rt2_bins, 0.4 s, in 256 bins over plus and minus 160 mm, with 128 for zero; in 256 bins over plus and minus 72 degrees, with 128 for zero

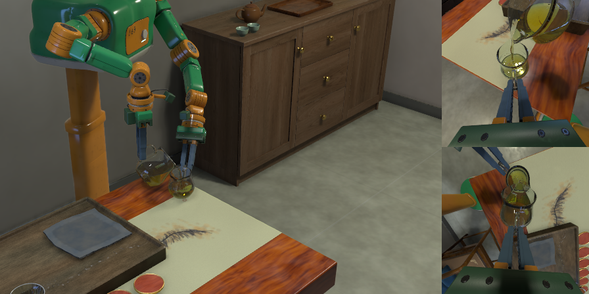R 318 -317 164, -2 -2 -100, 74 -68 0, 8. L 379 -179 46, 16 -65 -74, -98 -22 -2, 8. Camera 1130 -1631 1002, -36 81 -47, 91 41 1

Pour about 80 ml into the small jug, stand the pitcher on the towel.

0 124 123 121 137 119 128 255 128 128 128 128 128 128 255
